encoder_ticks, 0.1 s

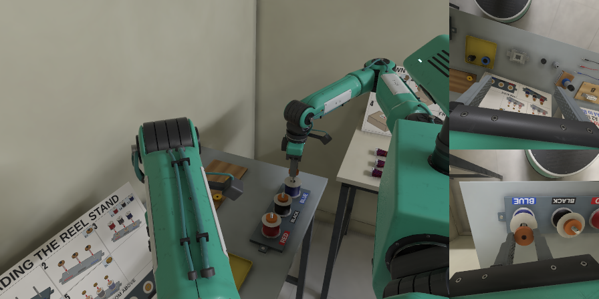R joints 99 76 -102 135 -92 85 -125, 395 -326 921, 0 0 -100, -8 100 0, 32. L joints 137 57 -110 114 120 -99 55, 464 285 1168, 0 0 -100, 0 100 0, 110. Torso joints 586. Base. Camera 228 643 1644, 33 -77 -55, -93 -37 -3
3169,2912,884,3589,1005,3019,621,32,3601,2692,799,3340,3418,927,2672,110,586,0,0,2048

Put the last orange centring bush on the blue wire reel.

3173,2911,869,3589,997,3010,621,20,3602,2692,799,3340,3418,926,2673,110,586,0,0,2048
